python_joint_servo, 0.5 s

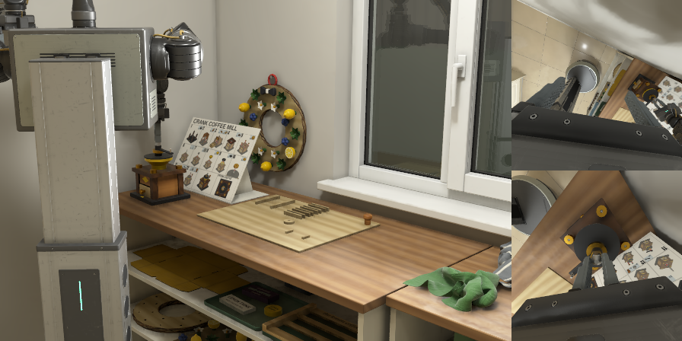R joints 98 -2 -129 55 -60 29 -130, 647 -100 231, 0 0 -100, 98 21 0, 19. L joints 155 38 -126 117 -78 47 -150, 409 308 563, -1 0 -100, 79 -61 -1, 110. Torso joints 875. Base. Camera -1752 -443 666, 97 -1 -23, -1 -100 -1
right.servo_j([1.712, -0.038, -2.255, 0.956, -1.054, 0.499, -2.275])
right.gripper.move(0.019)
left.servo_j([2.706, 0.663, -2.204, 2.043, -1.363, 0.819, -2.626])
left.gripper.move(0.110)
torso.move(0.875)
base.move(0.000, 0.000, 0.000)

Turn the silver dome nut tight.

right.servo_j([1.670, -0.039, -2.196, 0.893, -1.117, 0.463, -2.045])
right.gripper.move(0.000)
left.servo_j([2.701, 0.659, -2.206, 2.035, -1.363, 0.818, -2.630])
